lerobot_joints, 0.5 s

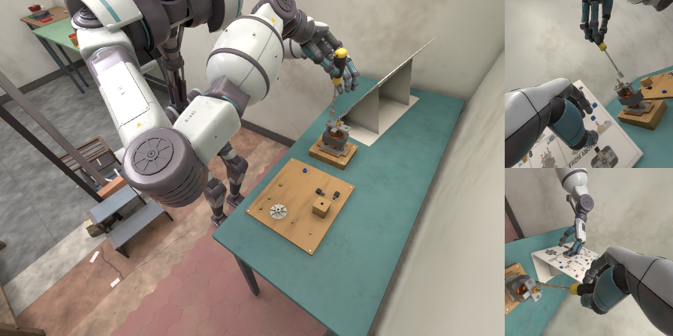R joints 96 25 -75 131 46 -65 -9, 534 182 1158, 69 14 -71, -19 98 0, 21, tips 22 37 153, 34 78 155, 8 79 155. L joints -13 38 30 126 94 -40 -48, 498 394 957, 53 -31 -79, -67 41 -61, 40, tips 21 -28 153, 30 -88 154, 6 -89 154. Torso joints 507. Base. Camera 802 -479 1524, -48 45 -76, 78 62 -12
{"right_j1.pos": 95.9, "right_j2.pos": 25.1, "right_j3.pos": -75.4, "right_j4.pos": 130.9, "right_j5.pos": 46.1, "right_j6.pos": -65.5, "right_j7.pos": -9.0, "right_grip.pos": 18, "right_thumb_x.pos": 22.0, "right_thumb_y.pos": 36.9, "right_thumb_z.pos": 153.1, "right_index_x.pos": 34.1, "right_index_y.pos": 78.4, "right_index_z.pos": 154.7, "right_middle_x.pos": 8.4, "right_middle_y.pos": 78.9, "right_middle_z.pos": 154.6, "left_j1.pos": -13.3, "left_j2.pos": 37.8, "left_j3.pos": 29.8, "left_j4.pos": 125.6, "left_j5.pos": 93.7, "left_j6.pos": -39.7, "left_j7.pos": -47.7, "left_grip.pos": 34, "left_thumb_x.pos": 21.2, "left_thumb_y.pos": -27.6, "left_thumb_z.pos": 153.2, "left_index_x.pos": 30.0, "left_index_y.pos": -87.9, "left_index_z.pos": 154.4, "left_middle_x.pos": 5.7, "left_middle_y.pos": -88.6, "left_middle_z.pos": 154.4, "t1.pos": 506.9, "forward.pos": 0.0, "left.pos": 0.0, "turn_left.pos": 0.0}

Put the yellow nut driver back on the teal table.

{"right_j1.pos": 96.0, "right_j2.pos": 30.0, "right_j3.pos": -73.7, "right_j4.pos": 124.6, "right_j5.pos": 52.7, "right_j6.pos": -58.9, "right_j7.pos": -17.5, "right_grip.pos": 5, "right_thumb_x.pos": 24.3, "right_thumb_y.pos": 66.9, "right_thumb_z.pos": 142.1, "right_index_x.pos": 31.7, "right_index_y.pos": 63.5, "right_index_z.pos": 149.7, "right_middle_x.pos": 7.7, "right_middle_y.pos": 63.0, "right_middle_z.pos": 147.7, "left_j1.pos": -13.2, "left_j2.pos": 37.8, "left_j3.pos": 29.8, "left_j4.pos": 125.5, "left_j5.pos": 93.8, "left_j6.pos": -39.7, "left_j7.pos": -47.7, "left_grip.pos": 34, "left_thumb_x.pos": 21.4, "left_thumb_y.pos": -27.7, "left_thumb_z.pos": 153.3, "left_index_x.pos": 29.9, "left_index_y.pos": -88.0, "left_index_z.pos": 154.5, "left_middle_x.pos": 5.7, "left_middle_y.pos": -88.8, "left_middle_z.pos": 154.5, "t1.pos": 506.9, "forward.pos": 0.0, "left.pos": 0.0, "turn_left.pos": 0.0}
